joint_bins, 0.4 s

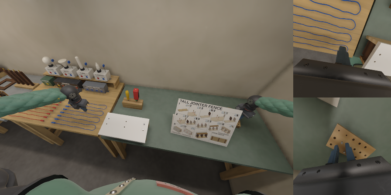R joints 72 70 -108 78 91 -54 -105, 687 -717 76, 1 0 -100, 92 40 1, 21. L joints 54 78 -80 114 -110 65 32, 606 505 184, 9 -1 -100, -11 -99 0, 0. Torso joints 906. Base. Camera 141 4 864, 67 5 -74, 7 -100 0

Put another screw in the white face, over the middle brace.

123 124 128 123 129 132 127 49 128 128 128 128 128 128 128 0 128 128 128 128
